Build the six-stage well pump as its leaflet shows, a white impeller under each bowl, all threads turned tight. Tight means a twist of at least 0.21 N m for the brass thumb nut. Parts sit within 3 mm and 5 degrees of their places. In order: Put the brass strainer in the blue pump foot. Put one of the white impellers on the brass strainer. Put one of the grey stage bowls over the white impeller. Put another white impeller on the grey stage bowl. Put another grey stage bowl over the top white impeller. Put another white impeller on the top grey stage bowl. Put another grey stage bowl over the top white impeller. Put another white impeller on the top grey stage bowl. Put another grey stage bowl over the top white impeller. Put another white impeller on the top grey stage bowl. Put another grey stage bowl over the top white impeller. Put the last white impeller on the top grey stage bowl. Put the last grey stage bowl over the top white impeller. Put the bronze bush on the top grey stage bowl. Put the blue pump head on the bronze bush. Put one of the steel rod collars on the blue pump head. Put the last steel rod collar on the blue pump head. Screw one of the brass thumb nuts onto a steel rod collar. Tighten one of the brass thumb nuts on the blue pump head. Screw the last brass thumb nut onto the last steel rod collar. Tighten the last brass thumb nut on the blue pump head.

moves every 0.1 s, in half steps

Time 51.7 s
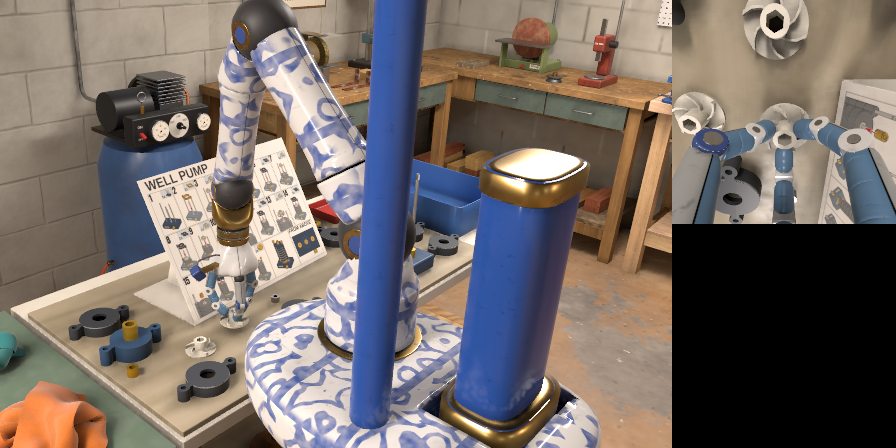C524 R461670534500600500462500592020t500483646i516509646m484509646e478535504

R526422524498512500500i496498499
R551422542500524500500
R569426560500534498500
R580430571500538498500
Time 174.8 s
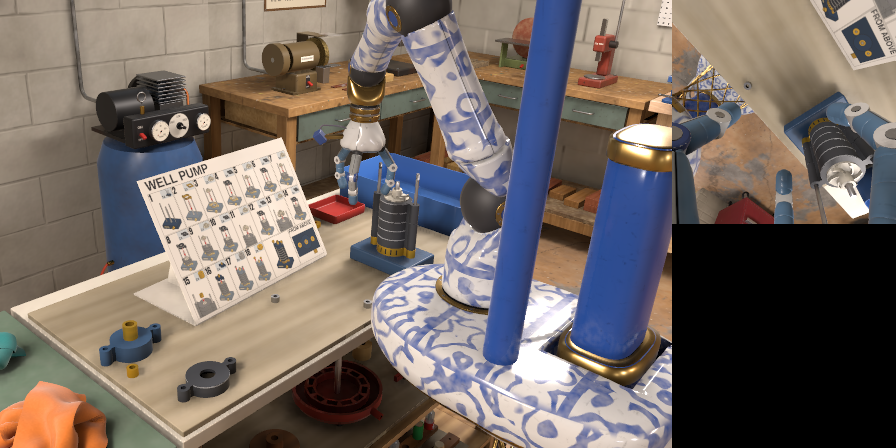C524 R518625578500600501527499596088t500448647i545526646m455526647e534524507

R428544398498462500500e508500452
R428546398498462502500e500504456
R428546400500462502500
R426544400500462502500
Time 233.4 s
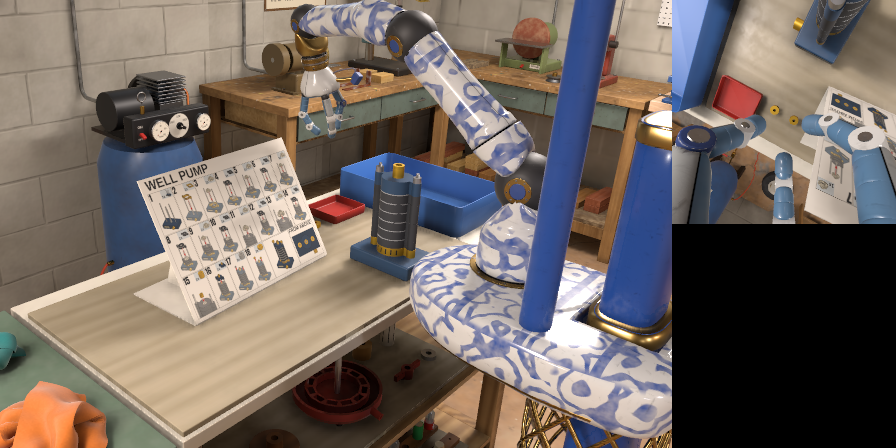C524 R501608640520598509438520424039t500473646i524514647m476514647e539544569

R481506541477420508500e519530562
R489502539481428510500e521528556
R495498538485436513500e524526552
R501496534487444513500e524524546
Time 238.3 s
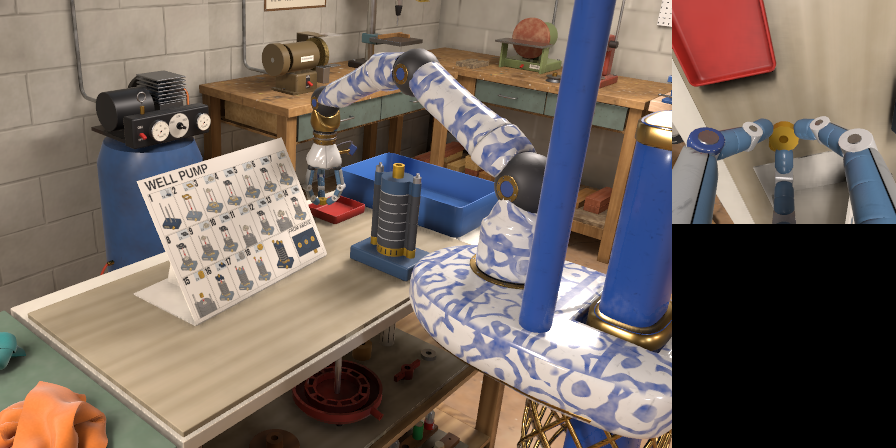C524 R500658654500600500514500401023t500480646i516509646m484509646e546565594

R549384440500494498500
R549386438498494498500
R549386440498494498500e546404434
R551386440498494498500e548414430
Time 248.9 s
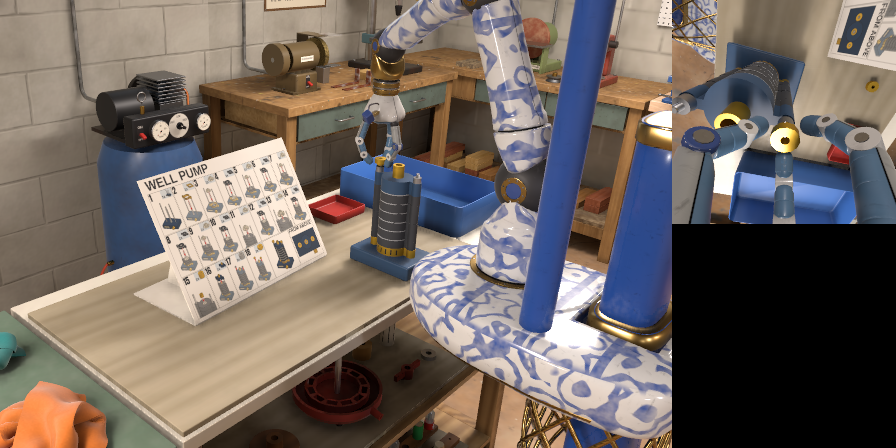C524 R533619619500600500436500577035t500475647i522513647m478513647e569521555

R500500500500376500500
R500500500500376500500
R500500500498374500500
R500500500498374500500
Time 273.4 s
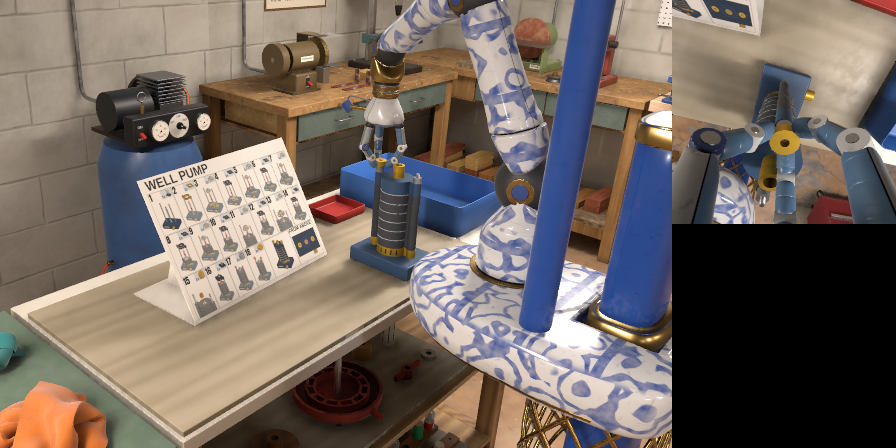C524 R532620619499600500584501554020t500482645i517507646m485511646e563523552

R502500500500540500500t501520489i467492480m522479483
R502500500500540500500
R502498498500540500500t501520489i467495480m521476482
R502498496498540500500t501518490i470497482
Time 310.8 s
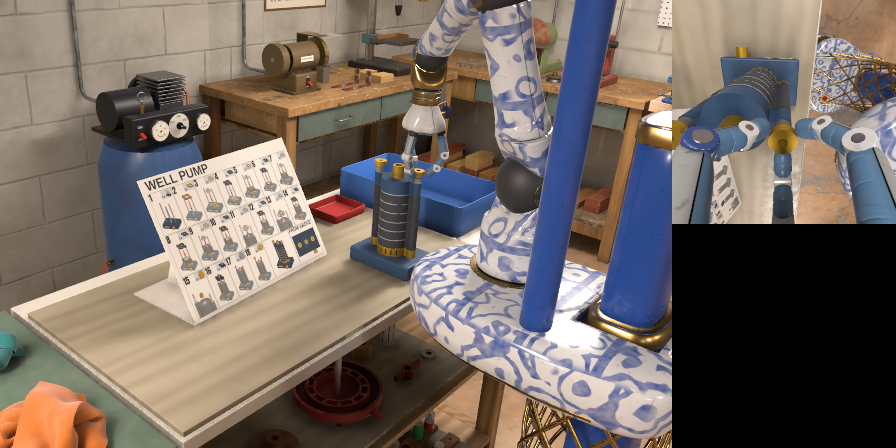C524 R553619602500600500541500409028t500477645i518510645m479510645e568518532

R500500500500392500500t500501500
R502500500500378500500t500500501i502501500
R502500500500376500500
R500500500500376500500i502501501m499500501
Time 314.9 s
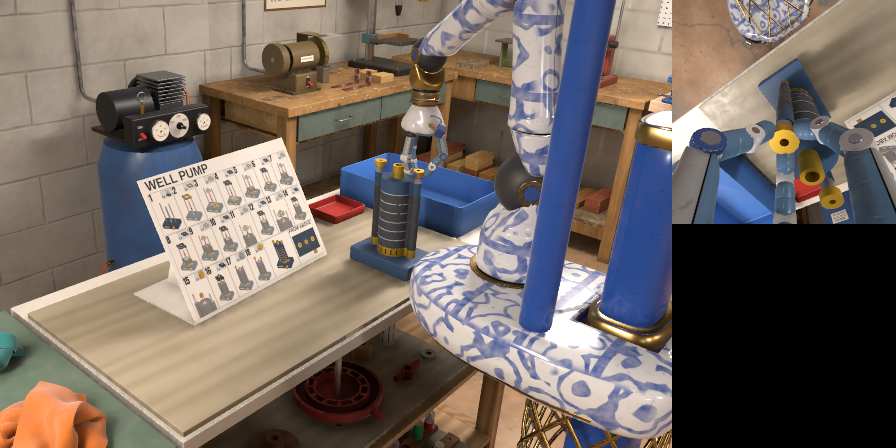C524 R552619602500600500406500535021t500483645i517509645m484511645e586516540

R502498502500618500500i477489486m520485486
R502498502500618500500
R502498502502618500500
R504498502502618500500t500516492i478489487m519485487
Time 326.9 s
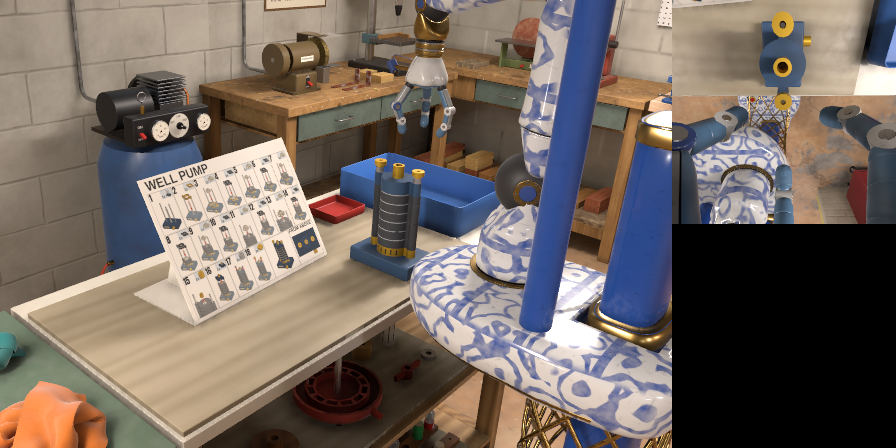C524 R552594602500600500595500532074t500455646i539523646m461522647e598515537

hold
hold
hold
hold
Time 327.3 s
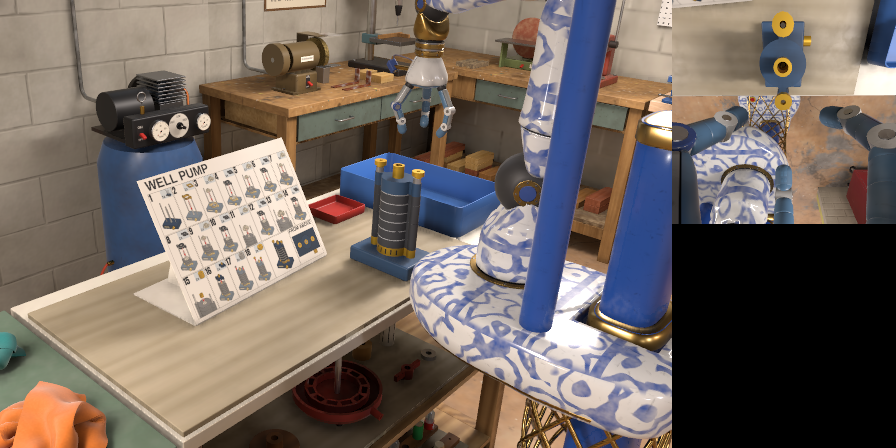C524 R552594602500600500595500532074t500455646i539523646m461522647e598515537

done
